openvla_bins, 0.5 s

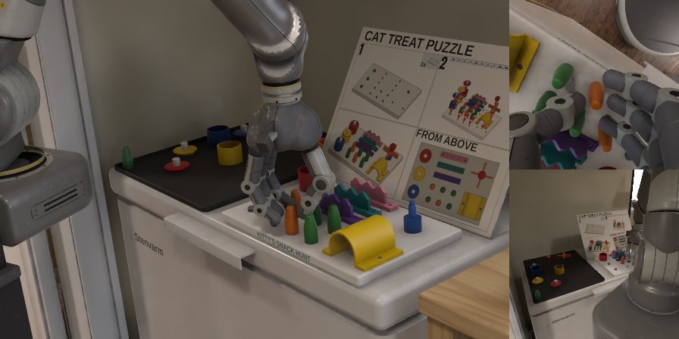R 59 58 1345, 10 93 35, -91 -6 41, 24, tips 0 -22 175, 30 18 177, 0 25 179, -30 18 177. Base. Camera 591, -9 -93 -35

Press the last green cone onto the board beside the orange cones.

118 106 137 128 128 128 42 128 127 128 128 130 128 128 127 128 128 130 128 128 128 128
